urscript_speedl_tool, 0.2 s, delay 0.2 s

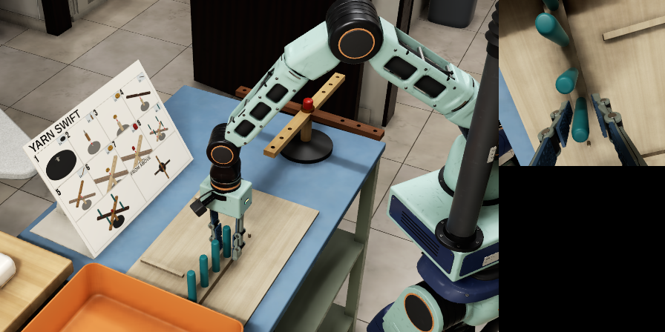R -43 1143 1160, 0 100 -1, -89 1 46, 36. Base. Camera 1191, 0 62 79, 100 -1 0

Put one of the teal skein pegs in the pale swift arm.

speedl(in_tool([-0.002, 0.001, -0.001, 0.00, 0.00, 0.00]), a=5)
rq_move(255)
set_base([0.000, 0.000, 0.00])
